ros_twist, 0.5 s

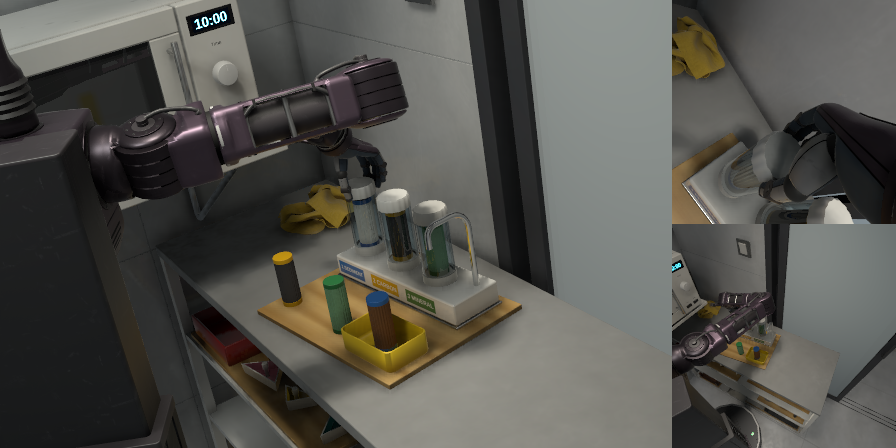R 464 -403 181, -1 0 -100, 80 -61 0, 51, tips 12 8 105, 18 72 105, 3 72 105, -11 65 102, -23 67 92. Base. Camera -1150 -491 845, 91 8 -41, 0 -98 -18

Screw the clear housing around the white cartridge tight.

twist: {linear: {x: 0.001, y: 0.000, z: 0.001}, angular: {x: 0.00, y: -0.01, z: -0.55}}
gripper: {position: 0.036}
thumb: {thumb_x: 0.002, thumb_y: 0.002, thumb_z: 0.000}
index: {index_x: 0.000, index_y: 0.000, index_z: 0.000}
middle: {middle_x: 0.000, middle_y: 0.000, middle_z: 0.000}
ring: {ring_x: 0.000, ring_y: 0.000, ring_z: 0.000}
little: {little_x: 0.000, little_y: 0.000, little_z: 0.000}
cmd_vel: {linear: {x: 0.000, y: 0.000}, angular: {z: 0.000}}
